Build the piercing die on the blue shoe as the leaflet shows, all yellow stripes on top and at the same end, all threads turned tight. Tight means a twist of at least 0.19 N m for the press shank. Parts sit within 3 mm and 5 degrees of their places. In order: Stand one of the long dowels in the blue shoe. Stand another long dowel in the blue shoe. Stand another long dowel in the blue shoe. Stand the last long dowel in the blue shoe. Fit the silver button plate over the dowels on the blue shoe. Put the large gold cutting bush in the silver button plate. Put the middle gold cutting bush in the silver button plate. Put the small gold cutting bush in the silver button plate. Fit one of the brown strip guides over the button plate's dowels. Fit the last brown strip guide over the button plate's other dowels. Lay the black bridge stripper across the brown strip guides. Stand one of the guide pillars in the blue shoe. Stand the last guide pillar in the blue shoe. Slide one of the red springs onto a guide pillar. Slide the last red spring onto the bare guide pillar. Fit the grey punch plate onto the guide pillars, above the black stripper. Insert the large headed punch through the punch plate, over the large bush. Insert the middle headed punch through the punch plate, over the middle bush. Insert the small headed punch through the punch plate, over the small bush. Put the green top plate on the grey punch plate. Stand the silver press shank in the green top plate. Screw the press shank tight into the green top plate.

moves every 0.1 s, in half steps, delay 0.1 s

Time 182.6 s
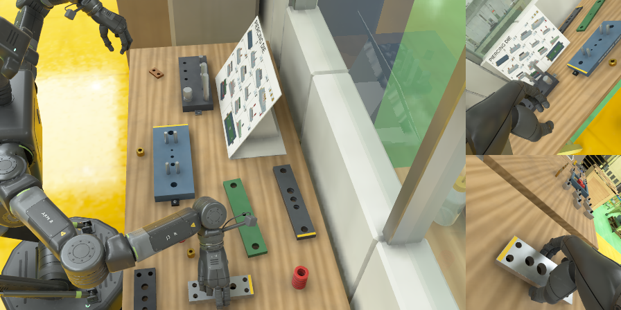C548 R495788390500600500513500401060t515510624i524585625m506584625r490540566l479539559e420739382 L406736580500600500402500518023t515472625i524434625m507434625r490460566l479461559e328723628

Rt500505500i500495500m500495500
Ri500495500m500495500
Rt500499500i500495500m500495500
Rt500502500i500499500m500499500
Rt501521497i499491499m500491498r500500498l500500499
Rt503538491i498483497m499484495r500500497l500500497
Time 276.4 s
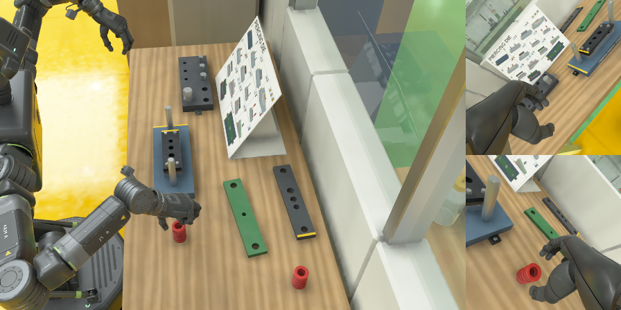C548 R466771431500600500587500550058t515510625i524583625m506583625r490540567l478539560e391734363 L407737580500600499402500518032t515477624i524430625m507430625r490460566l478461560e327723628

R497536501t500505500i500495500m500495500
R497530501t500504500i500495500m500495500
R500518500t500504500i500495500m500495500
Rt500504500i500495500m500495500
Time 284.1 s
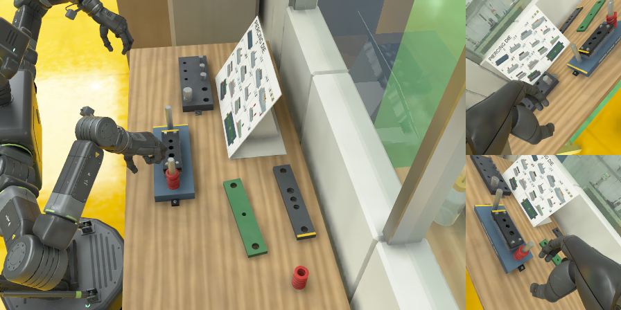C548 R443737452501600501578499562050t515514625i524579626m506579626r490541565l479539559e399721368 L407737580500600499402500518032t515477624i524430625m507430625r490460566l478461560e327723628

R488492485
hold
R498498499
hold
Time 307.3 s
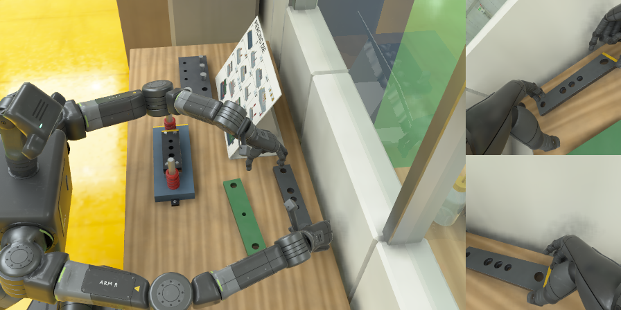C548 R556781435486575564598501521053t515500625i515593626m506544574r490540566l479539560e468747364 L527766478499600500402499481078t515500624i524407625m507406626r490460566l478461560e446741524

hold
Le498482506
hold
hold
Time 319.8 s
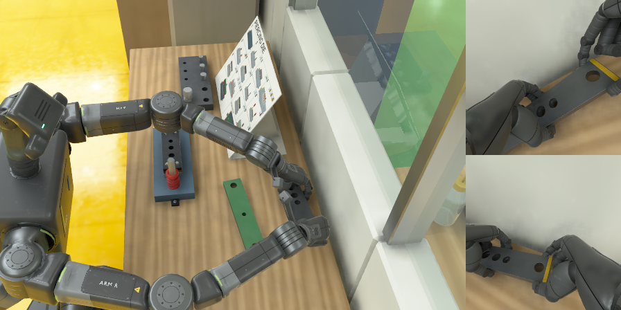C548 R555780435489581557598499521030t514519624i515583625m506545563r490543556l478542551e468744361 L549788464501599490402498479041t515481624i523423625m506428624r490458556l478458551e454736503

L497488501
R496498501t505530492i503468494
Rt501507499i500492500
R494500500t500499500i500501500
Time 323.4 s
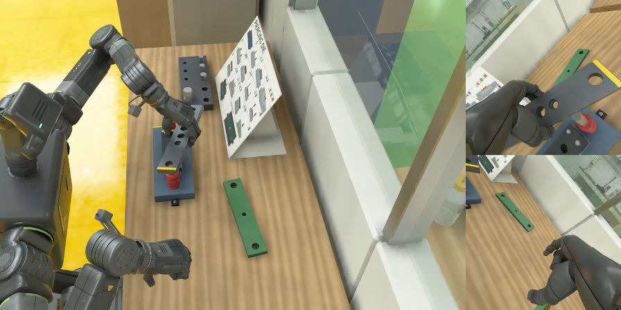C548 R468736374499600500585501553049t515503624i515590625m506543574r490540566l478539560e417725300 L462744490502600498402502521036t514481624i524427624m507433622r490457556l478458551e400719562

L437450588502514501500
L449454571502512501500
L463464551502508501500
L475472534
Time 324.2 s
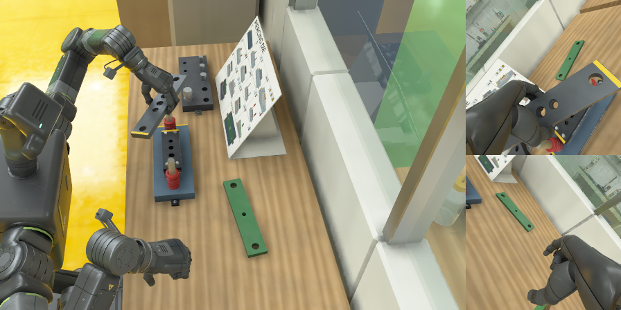C548 R468736374499600499585501553049t515503624i515590625m506543574r490540566l478539560e417725300 L450737508502600500405502530036t514481624i524427624m507433622r490457556l478458551e381726567

hold
hold
L499488497
L499492497
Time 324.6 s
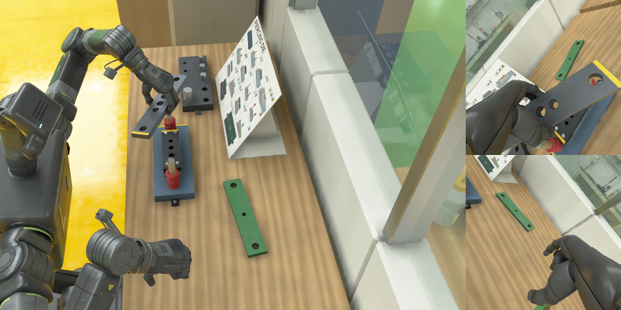C548 R468736374499600499585501553049t515503624i515590625m506543574r490540566l478539560e417725300 L450737508502600500405502530036t514481624i524427624m507433622r490457556l478458551e381726567

hold
hold
hold
L497486497
R494488498501500498500e502498501 L495478496e506490500
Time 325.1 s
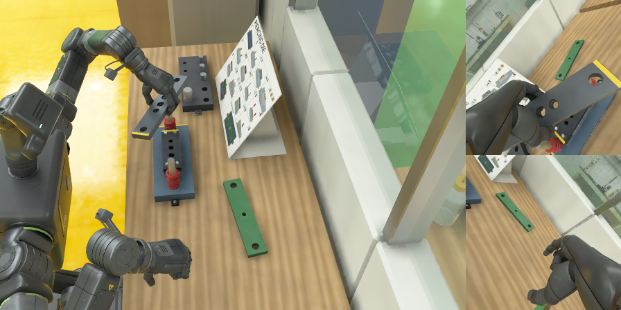C548 R468736374499600499585501553049t515503624i515590625m506543574r490540566l478539560e417725300 L450737508502600500405502530036t514481624i524427624m507433622r490457556l478458551e381726567

R494472498e506490502 L495462496e511482500
R492456497501500498500e511478504 L494444498501500498500e516474497
R495444496e516472508 L494432498e523470495
R497454497e513474507 L496442499e516470497
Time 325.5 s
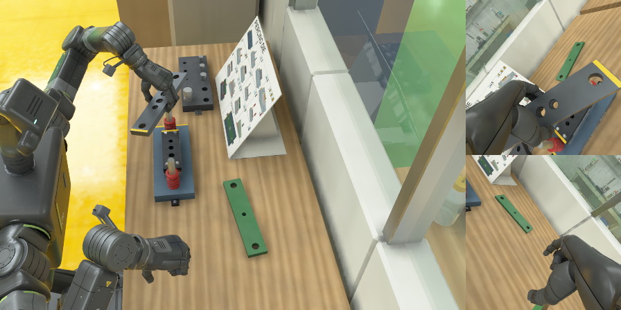C548 R468729374500600500585500553049t515503624i515590625m506543574r490540566l478539560e419722301 L450731508502600500405502530036t514481624i524427624m507433622r490457556l478458551e383722567

R498464499e507476505 L497452497e511470498
R499468497e505476504 L499458497e510472497
R499470497e503478503 L499458497e510474497
R497478497e501482503 L498464499e507480498
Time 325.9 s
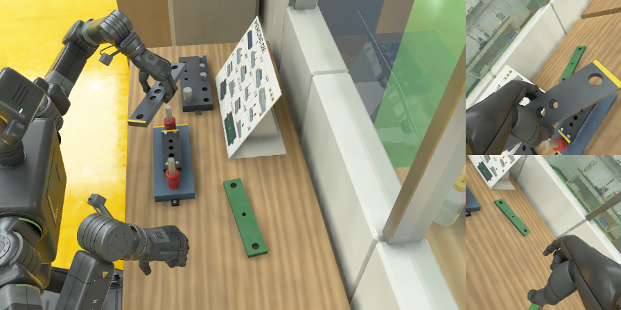C548 R468721374500600500585500553049t515503624i515590625m506543574r490540566l478539560e420717302 L450723507502600500405502530036t514481624i524427624m507433622r490457556l478458551e384717566

R496484499e500486500 L496470499e507484498
R496484499e502490501 L497474497e507486498
R499486497e504492501 L497476497e507488498
R499488497e502494501 L499478497e507490498
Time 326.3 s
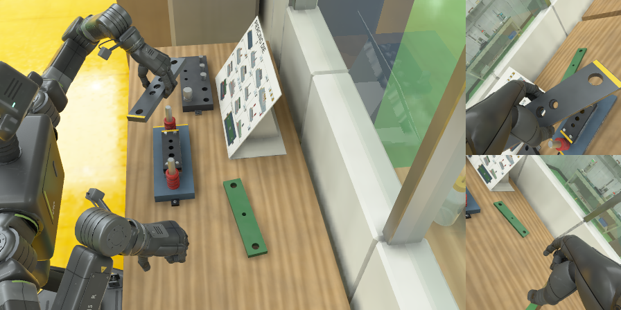C548 R468718374500600500585500553049t515503624i515590625m506543574r490540566l478539560e421714302 L450720508502600500405502530036t514481624i524427624m507433622r490457556l478458551e384715566

R499492497e502494501 L499480497e507492498
R497492497e502496501 L499482497e507492498
Re500498500 L496484499e506494500
R496494499e501500503 L496484499e504494499
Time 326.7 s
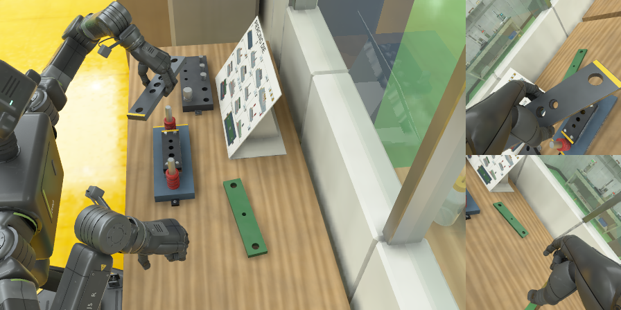C548 R468717374500600500585500553049t515503624i515590625m506543574r490540566l478539560e421714302 L450719508502600500405502530036t514481624i524427624m507433622r490457556l478458551e385714566

Re499496502 Le503494499
R498492499e501494503 L497480497e505492498
Re499498502 L497482497e507492498
R497494497e501500503 L497482497e507494498
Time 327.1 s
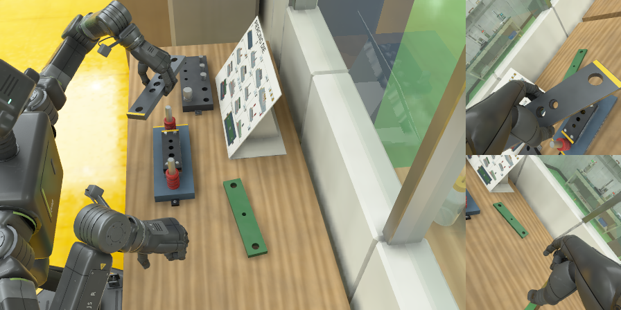C548 R468716374500600500585500553049t515503624i515590625m506543574r490540566l478539560e421713303 L450718508502600500405502530036t514481624i524427624m507433622r490457556l478458551e385713566

R497494497e499500502 L499484497e508494496
R499488497e501494503 L499478497e508492496
R499482497e503488503 L498470499e508486494
R499476497e504484506 L498464499e510482495
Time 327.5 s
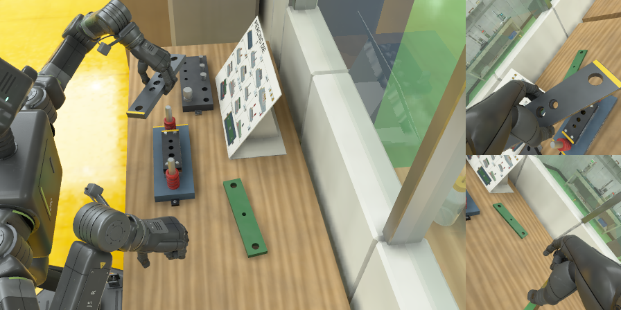C548 R468715374500600500585500553049t515503624i515590625m506543574r490540566l478539560e422712303 L450716507502600500405502530036t514481624i524427624m507433622r490457556l478458551e385712565

R499478497e504484506 L499466497500500500500e511480493
R499488497499500502500
L499486497
hold
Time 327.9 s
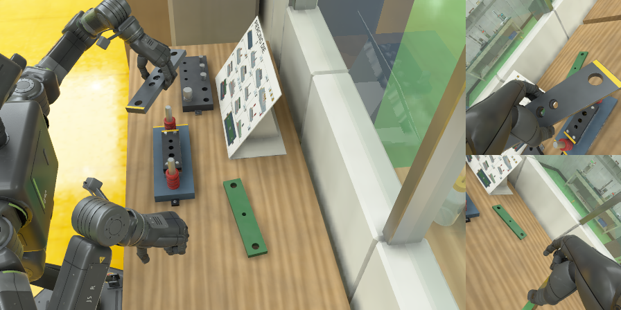C548 R468712374499600499585501553049t515503624i515590625m506543574r490540566l478539560e422710304 L450713507502600500405502530036t514481624i524427624m507433622r490457556l478458551e386710565

R498496499
hold
hold
L497486497500500500500 B498503500
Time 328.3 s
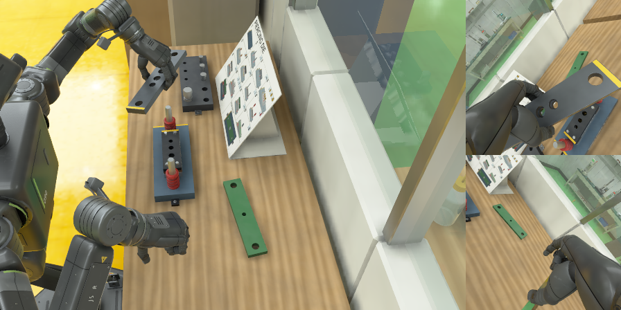C548 R468712374499600499585501553049t515503624i515590625m506543574r490540566l478539560e423710304 L450713508502600500405502530036t514481624i524427624m507433622r490457556l478458551e386710565

B492513500
B485527499
B479538499
B476542499
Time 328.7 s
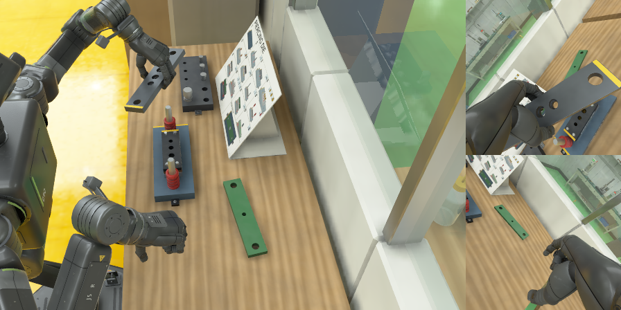C548 R464712379499600500585501553049t515503624i515590625m506543574r490540566l478539560e416710313 L446713512501600501405501530036t514481624i524427624m507433622r490457556l478458551e379710574

L492490512 B478538500
B485527500
hold
hold
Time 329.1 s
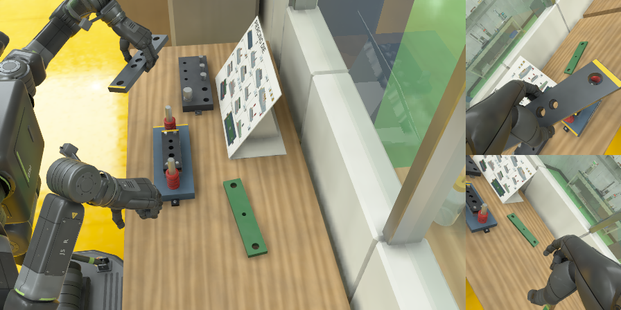C548 R451710396500600498585501553049t515503624i515590625m506543574r490540566l478539560e407710323 L434713530502600499405502530036t514481624i524427624m507433622r490457556l478458551e372710584

hold
hold
hold
hold
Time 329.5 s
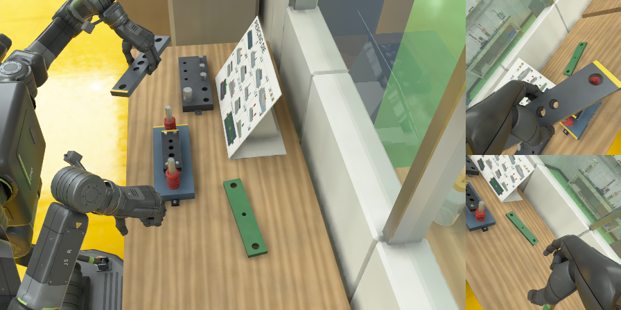C548 R455712392499600500585501553049t515503624i515590625m506543574r490540566l478539560e408710323 L437713525501600500405501530035t514481624i524427624m507433622r490457556l478458551e373710584

hold
hold
hold
hold
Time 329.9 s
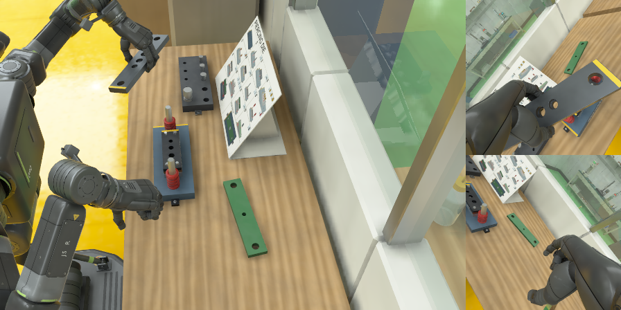C548 R453711394499600499585501553049t515503624i515590625m506543574r490540566l478539560e408710323 L436713527502600500405502530036t514481624i524427624m507433622r490457556l478458551e372710584

L499488496500502500500
L499494496500514500500
L503500491500528500500
L508506484500544500500
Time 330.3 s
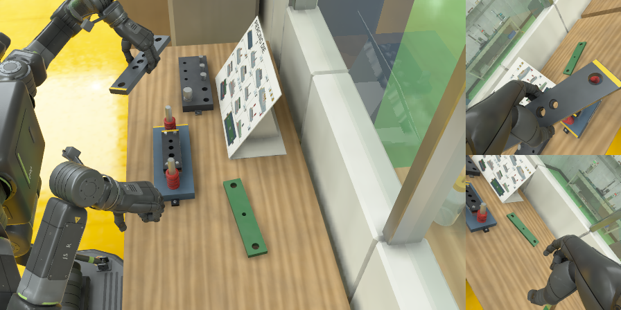C548 R454712393499600499585501553049t515503624i515590625m506543574r490540566l478539560e408710323 L437714526501600500407501536036t514481624i524427624m507433622r490457556l478458551e372711584

L512510477500556500500
L515514476500564500500
L516516474500566500500
L513514475498566499500
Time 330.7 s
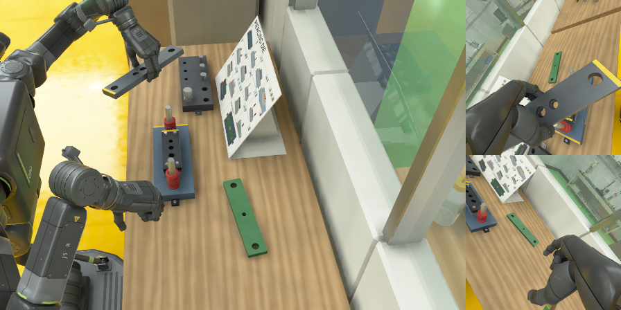C548 R454712393499600499585501553049t515503624i515590625m506543574r490540566l478539560e408710323 L439718523500600500424500565036t514481624i524427624m507433622r490457556l478458551e376714583

L513514475498566499500
L513514475501566498500
L513516475501566498500e556516473
L513516475500566500500e557514469
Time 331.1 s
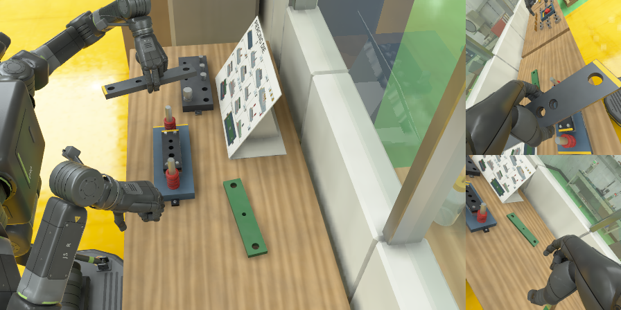C548 R454712393499600499585501553049t515503624i515590625m506543574r490540566l478539560e408710323 L443725517500600499467501595035t514481624i524427624m507433622r490457556l478458551e388720578

L513514475500566500500e561514464
L513514475501566498500e563514459
L513514475501566498500e562510456
L513514475502566501500e557490459
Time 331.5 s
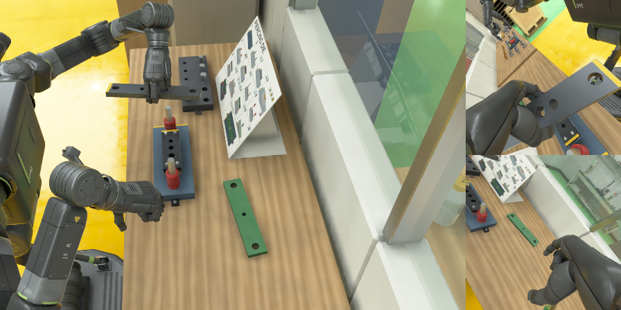C548 R454712393499600499585501553049t515503624i515590625m506543574r490540566l478539560e408710323 L447730513500600499514501599035t514481624i524427624m507433622r490457556l478458551e400723570

L513516475502566501500e548470466
L513516475501566498500e543458469
L512516477501566498500e542454466
L512516477500566500500e544454458
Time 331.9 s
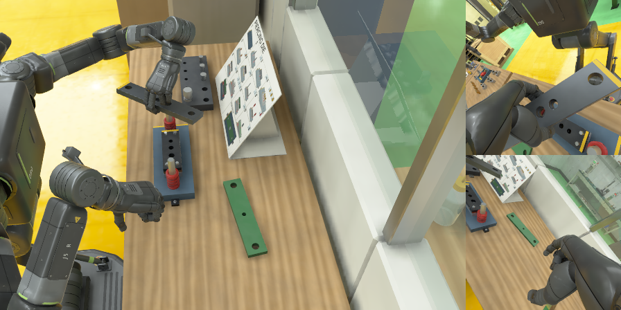C548 R454712393499600499585501553049t515503624i515590625m506543574r490540566l478539560e408710323 L450737508500600499557501582035t514481624i524427624m507433622r490457556l478458551e409717563

L514516477500564500500e541452457
L512516479500560500500e536456458
L510514482501554498500e531462460
L507512486501548498500e529464461
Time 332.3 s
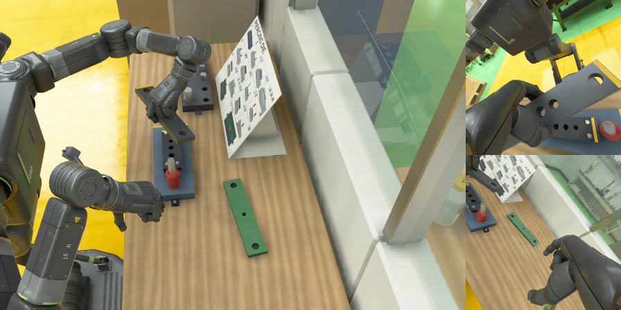C548 R454712393499600499585501553049t515503624i515590625m506543574r490540566l478539560e408710323 L453743503499600500587501550035t514481624i524427624m507433622r490457556l478458551e417709555

L507510487501542498500e520464467
L504510489500536500500e520468467
L503510491500532500500e514474473
L502512494500524500500e512484479
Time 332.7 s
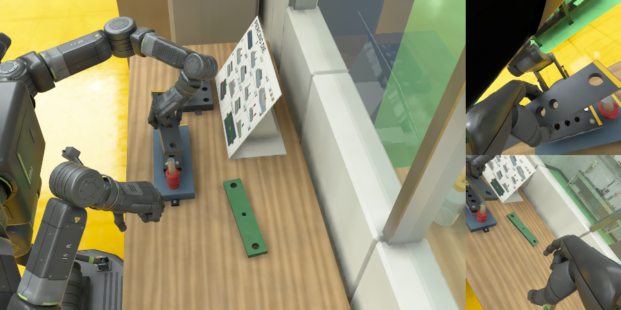C548 R454712393499600499585501553049t515503624i515590625m506543574r490540566l478539560e408710323 L455747501500600500597500523035t514481624i524427624m507433622r490457556l478458551e421704548

L501510498501516498500e507490487
L497502501500508500500e502494494
L496492501500504500500e501496496
Le501494496
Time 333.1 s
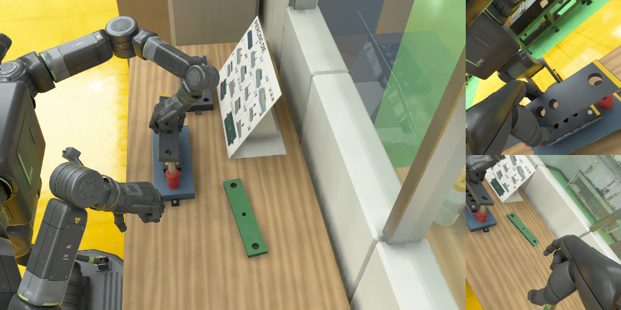C548 R454712393499600499585501553049t515503624i515590625m506543574r490540566l478539560e408710323 L456751500500600500599500513035t514481624i524427624m507433622r490457556l478458551e422703547

hold
hold
L497488503500498494500e496488505
L498490506502496488500e489482513
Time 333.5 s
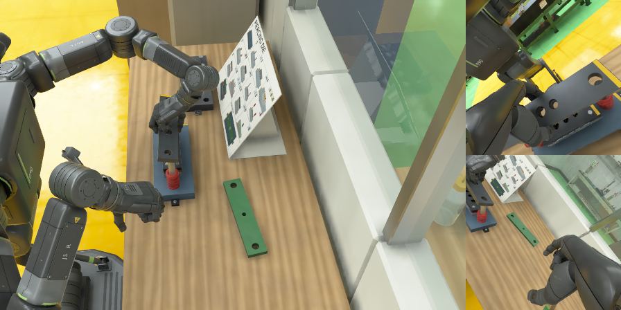C548 R454712393499600499585501553049t515503624i515590625m506543574r490540566l478539560e408710323 L456751500500600500599500512035t514481624i524427624m507433622r490457556l478458551e422702547

L497494509503494480500e485470518
L495498507504494478500e483472519
L494498504503496480500e485486518
L495498502503498486500e489492513
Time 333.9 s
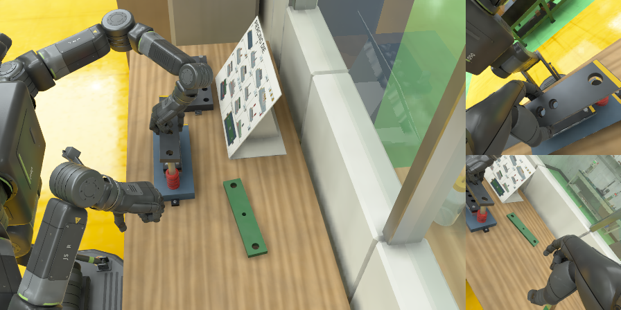C548 R454711393499600499585501553049t515503624i515590625m506543574r490540566l478539560e408710323 L456753501513599503598486516035t514481624i524427624m507433622r490457556l478458551e418698551

L495494502501498492500
L497488501
hold
hold
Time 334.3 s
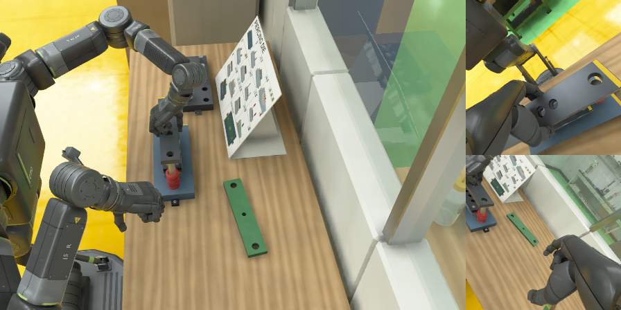C548 R454712393499600499585501553049t515503624i515590625m506543574r490540566l478539560e408710323 L456754502518598504597481517035t514481624i524427624m507433622r490457556l478458551e417698553

hold
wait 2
L495488502
hold
hold
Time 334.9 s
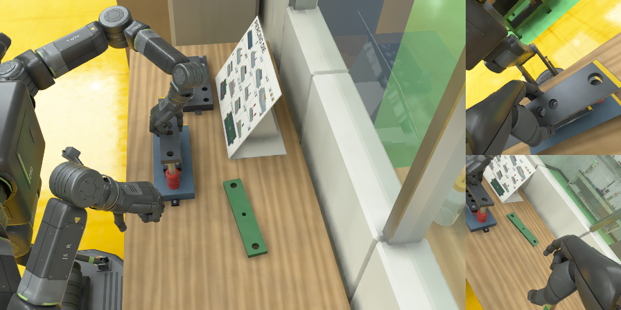C548 R454712393499600499585501553049t515503624i515590625m506543574r490540566l478539560e408710323 L456754502518598504597481517035t514480624i524427624m507433622r490457556l478458551e417698553

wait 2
L496488499499500502500
L496490499499502504500
L496492499
L496492501
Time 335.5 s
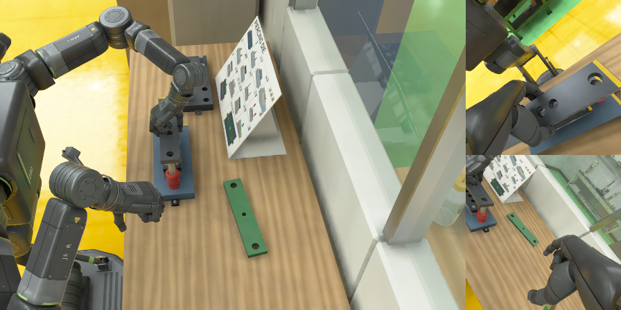C548 R454712393499600499585501553049t515503624i515590625m506543574r490540566l478539560e408710323 L456754502517599503597483516035t513481624i524427624m507433622r490457556l478458551e418699552

L497494501
L496498501
L496500501
L496500501
